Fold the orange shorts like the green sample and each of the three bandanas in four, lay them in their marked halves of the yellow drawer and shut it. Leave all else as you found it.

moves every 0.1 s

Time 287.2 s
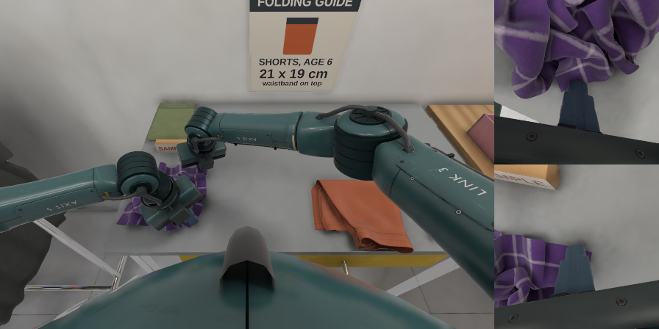C550 R467633357478594526590509542000e543559310 L470634317524597509579475556000e389572279 E500550

L500502500
R500502501
hold
hold
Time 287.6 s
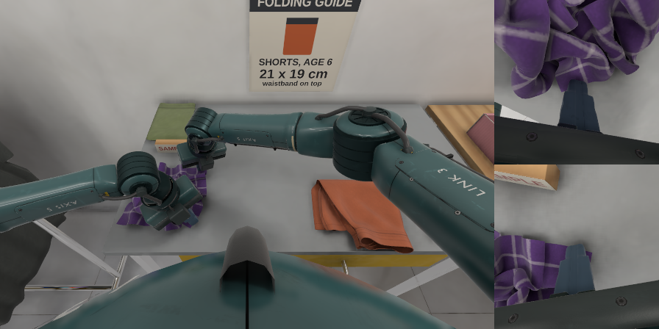C550 R467633358478594526590509542000e543559310 L470634317524597509579475556000e389573280 E500550

hold
R502502500 L502502499
R505502500 L505501499
R509502501 L510501498
R513503501 L514501497
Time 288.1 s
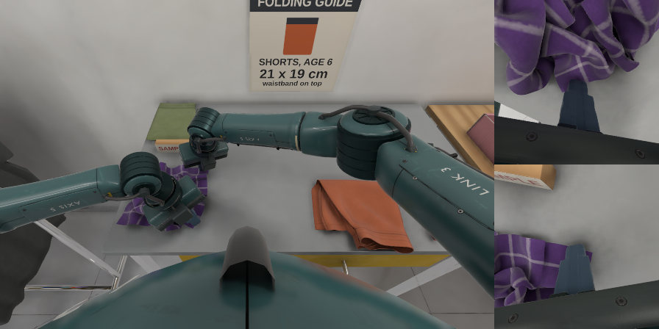C550 R469633358478594526590509542000e545559310 L472634317525597509579475556000e390573280 E500550

R516503501 L517500497
R519504502 L519499496
R520504502 L520499497
R520505502 L520499496
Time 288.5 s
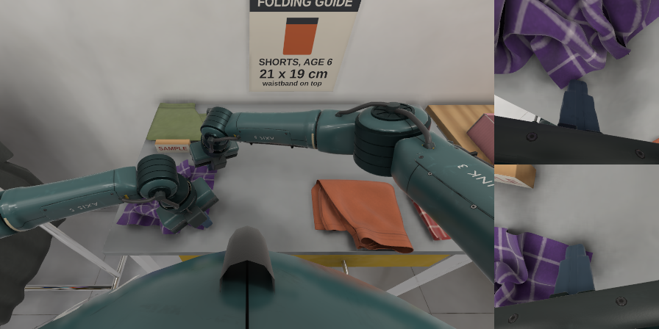C550 R476633358478594527590510542000e552559312 L480633315524597509579475556000e396576284 E500550

R521506502 L520499496
R521506502 L520500497
R522506502 L520501497
R521506502 L520502497
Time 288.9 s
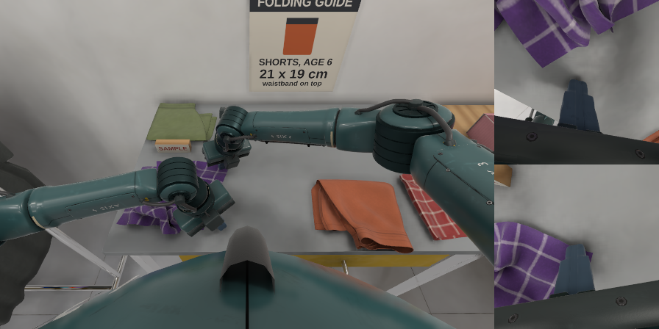C550 R483633359477594527590510542000e559558312 L489633313524597509579475556000e402579288 E500550

R521507503 L520502497
R521507503 L519502497
R522507503 L519502497
R522507503 L519501497
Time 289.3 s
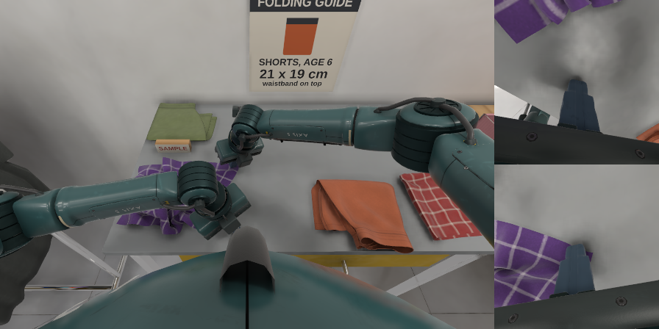C550 R491633361477594527590510542000e566557312 L497634312524597509579475556000e410582291 E500550

R523507503 L520501496
R523507503 L519500496
R522507504 L519498496
R522507505 L518498497
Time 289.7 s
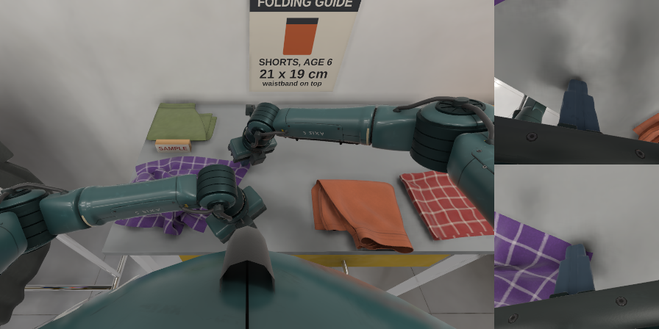C550 R499633363477594527590510542000e572557311 L505633310524597509579475556000e417584294 E500550

R522507506 L518500497
R523506507 L518501496
R523506507 L518501496
R522506508 L518502497
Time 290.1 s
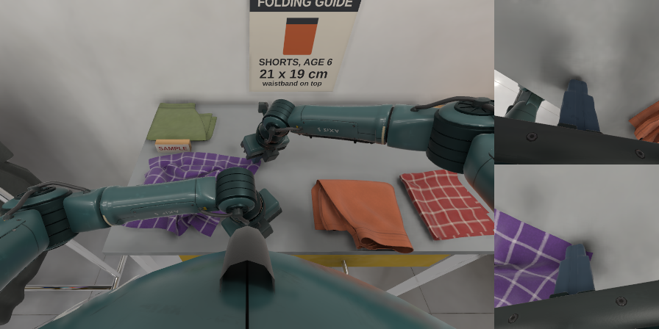C550 R507633365477594527590510542000e578556310 L512633308524597509579475556000e424585295 E500550

R522506508 L518502497
R522505508 L518502497
R522505509 L518501497499500500500
R521505509 L518500496
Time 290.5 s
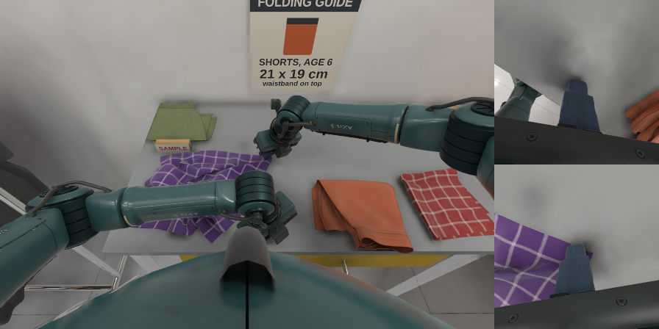C550 R515633369478594527590510542000e582556309 L520634307524597509579475556000e431586297 E500550

R521505509 L518499496
R521505508 L518499497
R521505508 L518499498
R521505508 L518501498
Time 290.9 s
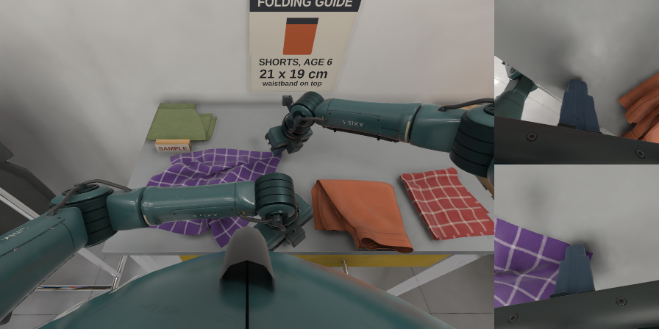C550 R523633373478594527590509542000e585556308 L527633305524597509579475556000e439587297 E500550

R520505509 L518501498
R520505509 L518502498
R520505509 L517502498
R519504508 L517502498
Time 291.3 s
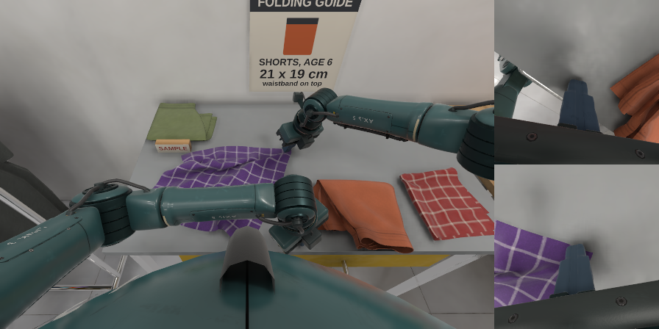C550 R531633377478594527590509542000e588556307 L535634304524597509579475556000e446587298 E500550

R516505507 L515501498
R512504505 L512500499
R508504503 L507500499
hold
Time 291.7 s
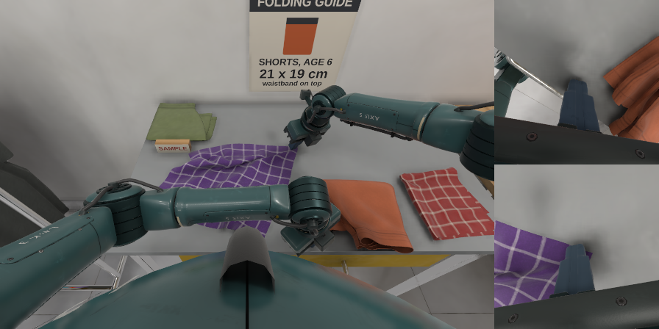C550 R535633379478594527590509542000e588557306 L539633303524597509579475556000e451586298 E500550

L500500500
hold
hold
L498495501
L496490503
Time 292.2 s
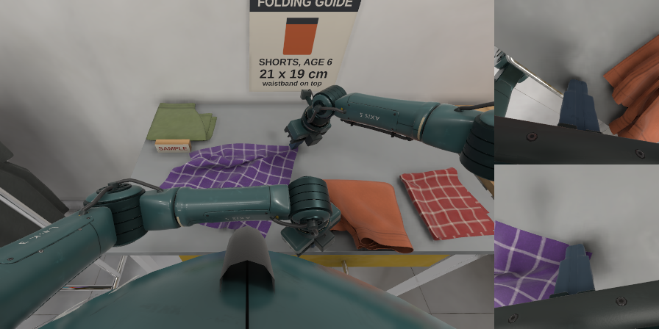C550 R536633379478594527590509542000e588557306 L539633303524597509579475556000e450586298 E500550

L492485505
L489484505
L485487507
L481492508
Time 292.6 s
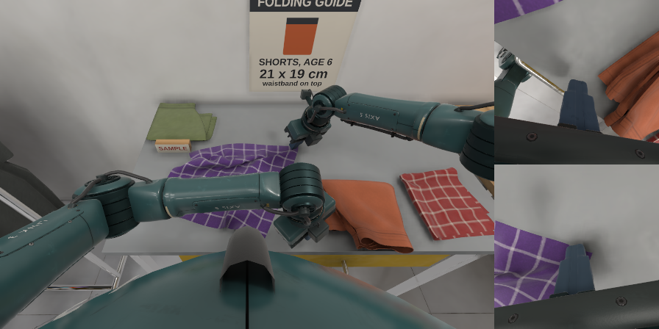C550 R536633379478594527590509542000e588557306 L535627305524597509579475556000e446584300 E500550

L476495509
L474496509
L473497510
L474499510
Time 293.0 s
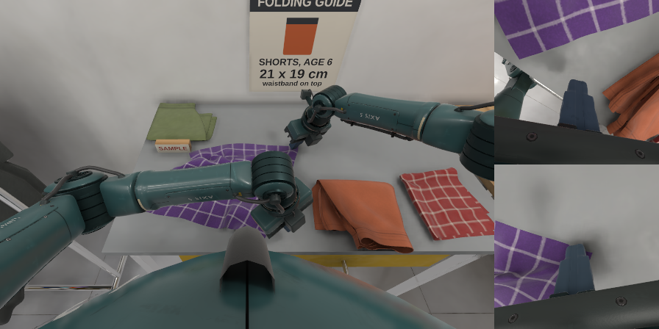C550 R536633379478594527590509542000e588557306 L524625309524597509579475556000e436582301 E500550

L477503510
L481506508
L486508506500500500500
L490508505e491504495
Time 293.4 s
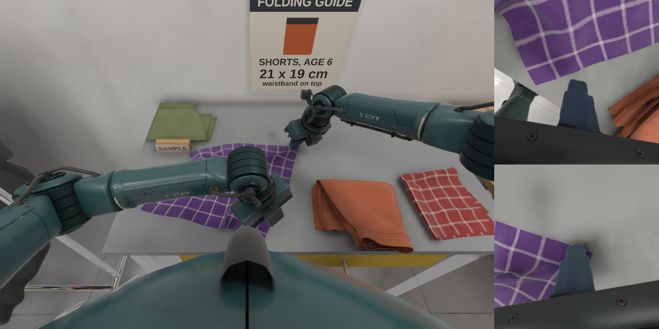C550 R536633379478594527590509542000e588557306 L515626313525597509579475556000e427581299 E500550

hold
hold
hold
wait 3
L501501501
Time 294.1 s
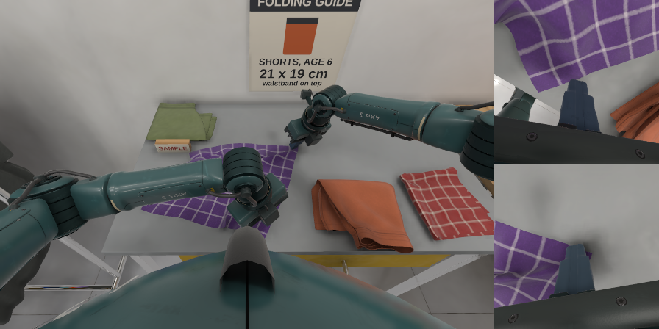C550 R536633379478594527590509542000e588557306 L514627313524597509579475556000e426582298 E500550

hold
hold
hold
R501497499 L494494502
R501491499 L489490504
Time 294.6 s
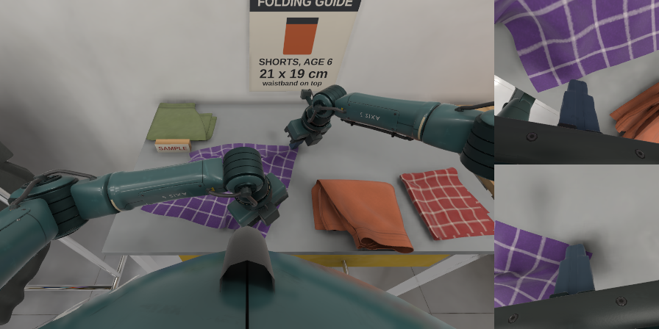C550 R536633379478594527590509542000e589556306 L514627314524597509579475556000e426582298 E500550

R500491500 L491492504
R500496500
hold
L500500500
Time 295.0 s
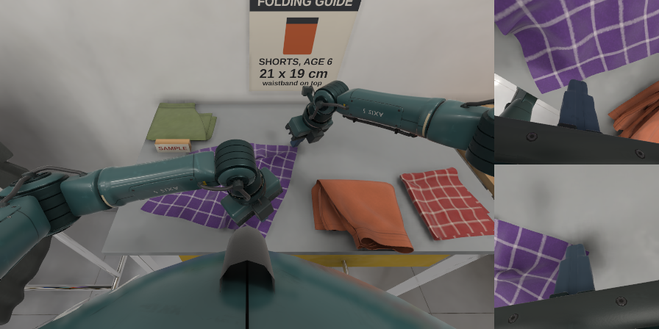C550 R536630379478594527590509542000e589555306 L511625315524597509579475556000e424581299 E500550

R499499500499501500540 L499499500500500500540
R499496498499503500540 L495497502500499501540
R498493497499506500540 L489495505499497502540
R498489495498510501540 L482491508498495502540
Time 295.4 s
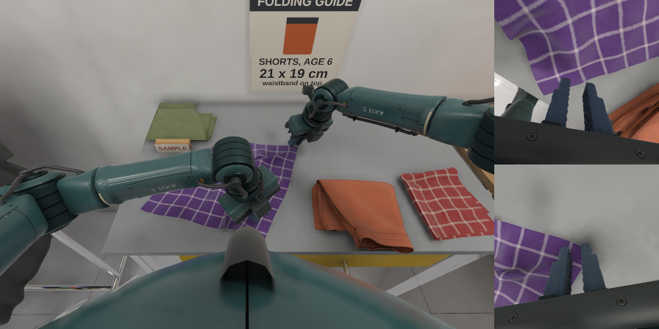C550 R536629378479594526592510538018e590554306 L509624316523597509578476558022e422580299 E500550

R497486494496513501540 L476488510497494503538
R497484492496516501534 L472487511497494504500
R496484491496517501500 L472487512497493504500
R497487491496517501500 L474489512497493504500
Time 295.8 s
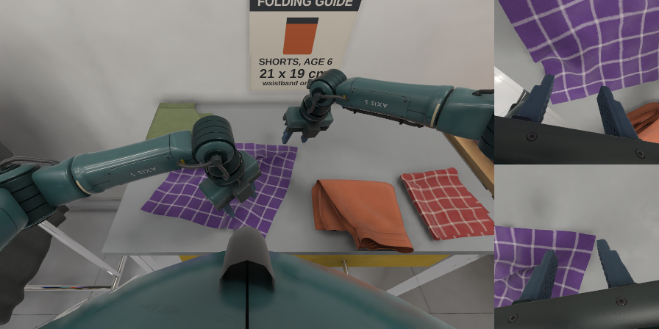C550 R534622375484595525598513516054e591550307 L498618320517598507573483566058e416575299 E500550

R497490492496518501500 L476492512497493504500
R497495491496518501500 L478496511498494503500
R497497490496518502500 L479497510499495502500
R497497490497518502500 L480498510499496502500
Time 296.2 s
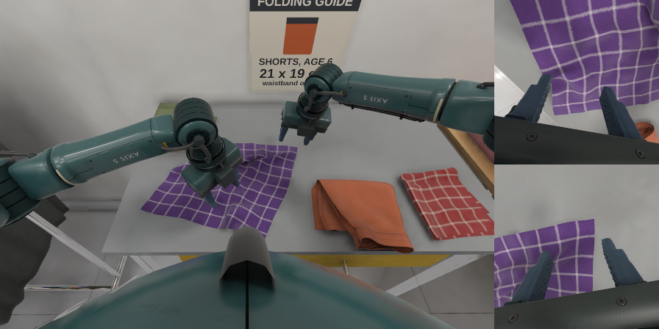C550 R533619371488597523598515489061e591548307 L488616325513599505568488572060e411572298 E500550

R497497491498518501500 L481499510499497502500
R497498490497518501500 L481499510499497501500
R497499490497518501500 L481499510499496501500
R497498490497518502500 L481498510500496501500
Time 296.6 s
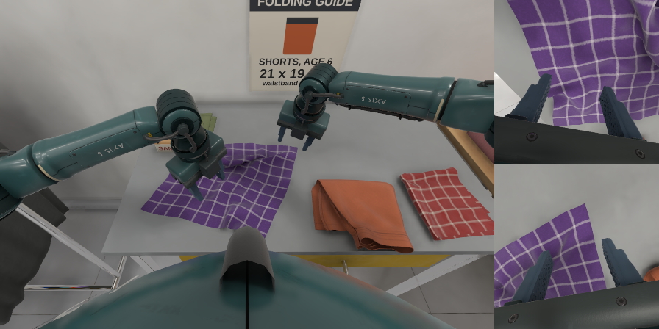C550 R532618367493597522592515463061e591547307 L480615329510599504564490576060e406570297 E500550

R497498490497518502500 L482499510500496501500
R497498490497518501500 L482499510499496501500
R497499491498518501500 L482499509499496501500
R497499490498518501500 L482498509500496501500
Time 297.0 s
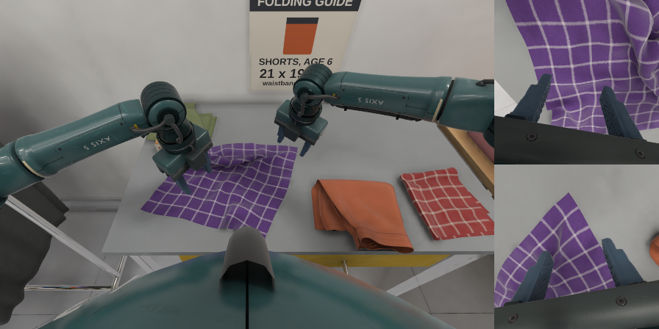C550 R531618363497598519578515439061e590547307 L473615333509600504560492580060e402568295 E500550

R497499490497518502500 L483499509500497501500
R497498490497518502500 L484499509499497502500
R497499490497518501500 L485499509499496502500
R497499489497517501500 L485499508499496501500
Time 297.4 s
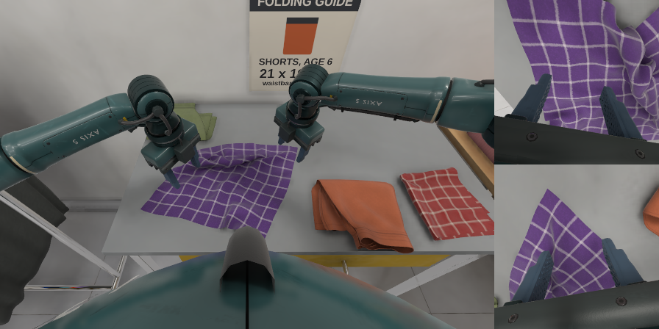C550 R530617359499599516561513422061e590547307 L467614337507600503556494582060e400567294 E500550

R497499489497517501500 L485500508499496501500
R497499490498518502500 L486499508500496501500
R497499489498518502500e499498501 L487499508500496501500
R498500489497518501500 L488499508499496501500
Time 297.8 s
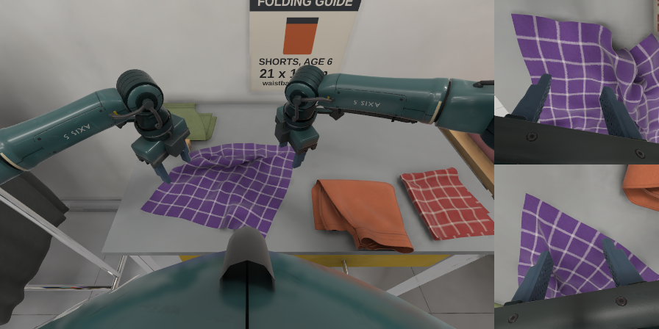C550 R528616354501599512536511407061e590547308 L460614341505600503551495586060e398566293 E500550

R497499489497518501500 L488500507499496501500
R497499490497518501500 L489500507499497501500
R498500489497518502500 L490500507500497501500
R498500489497518502500 L492499507500496501500
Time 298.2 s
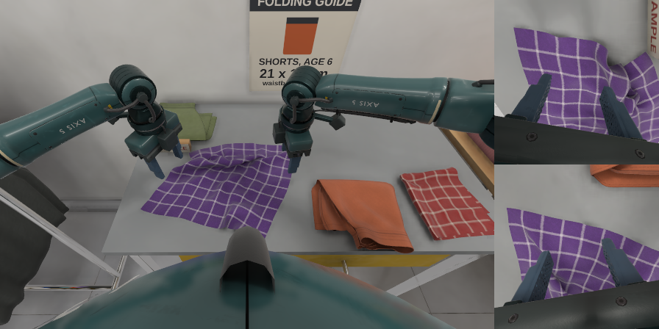C550 R527616350502600508513507401061e590547308 L455614344504600501547497588060e397565293 E500550

R498500489498518501500 L492499506499496502500
R497500489498518501500 L493500506499496502500
R498500489497518501500 L495500506499496501500
R498500489497517501500 L496500505500497501500
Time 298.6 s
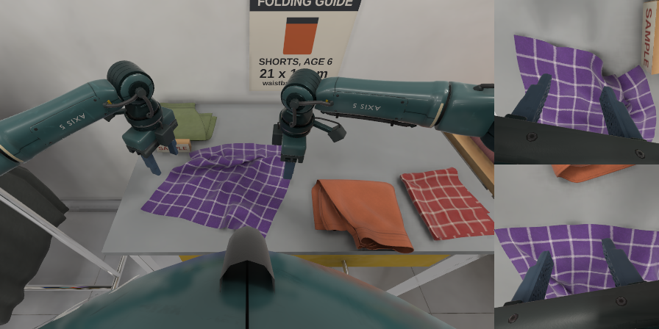C550 R526616345501600503482503402061e590548307 L452614347501600500541499591060e398564293 E500550

R498500490498515501500 L497500504500497501500
R499500492498512501500 L498500503
R499500495499508501500 L499500502499498500500
R500500497499504501500 L500500501
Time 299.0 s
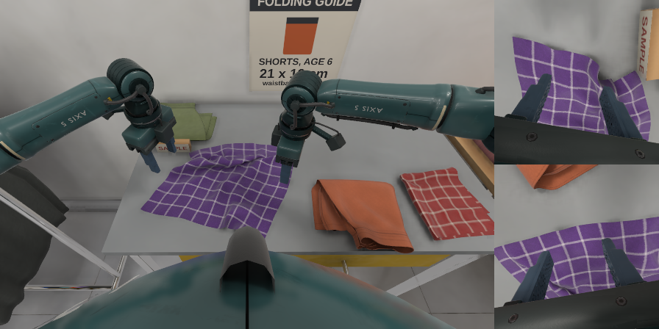C550 R526616341500600500465500406061e591549307 L451614348500600500538500593060e398564294 E500550

R500500499
R500500500500500500500
hold
R499500501500499500497 L500500500500500500497
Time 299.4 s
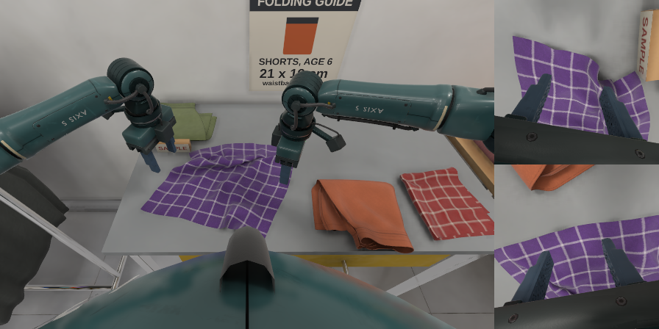C550 R526616341500600499464499407061e591549307 L451614348500600500537500593060e398564294 E500550

R498500502500497499500 L501501498500497500500
R497501504501494499497 L503501496500494500497
R495501507501489498500 L505502494500491500500
R493502509501485498497 L507503493500488500497
